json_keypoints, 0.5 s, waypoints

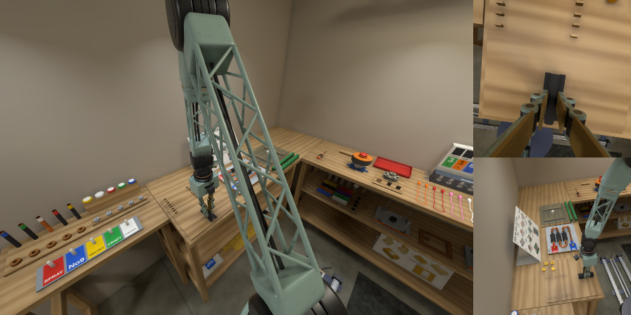R 576 -167 37, 0 1 -100, -1 -100 -1, 19. Base. Camera 43 147 759, 60 -60 -53, -71 -71 0
{"arm": {"points": [575.9, -167.5, 156.6, 576.1, -147.3, 36.7, 575.9, -186.0, 36.4]}, "base": [0.0, 0.0, 0.000]}

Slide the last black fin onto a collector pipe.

{"arm": {"points": [583.1, -188.4, 216.6, 584.7, -178.0, 96.6, 581.4, -197.7, 96.5]}}
